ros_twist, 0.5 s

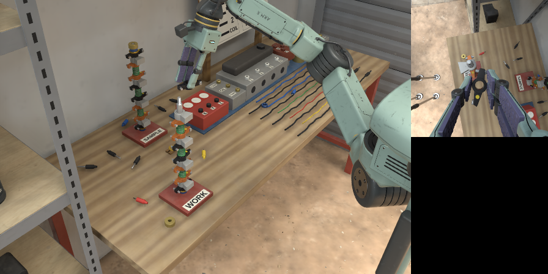R 746 151 1114, 4 37 -93, 100 -2 3, 27. Base. Camera -54 735 1674, 62 -50 -61, -63 -78 0

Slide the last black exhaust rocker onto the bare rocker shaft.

twist: {linear: {x: -0.036, y: 0.077, z: 0.015}, angular: {x: 0.01, y: -0.01, z: 0.65}}
gripper: {position: 0.022}
cmd_vel: {linear: {x: 0.000, y: 0.000}, angular: {z: 0.000}}
